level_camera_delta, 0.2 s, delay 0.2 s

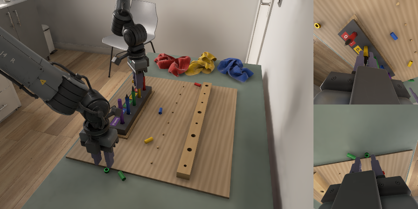R -169 567 492, 0 100 0, -95 0 30, 31. L -84 518 860, 0 100 0, 42 0 -91, 15. Base. Camera 1426, -1 59 81, 100 1 0

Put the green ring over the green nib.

R500503500 L500500500500506500485
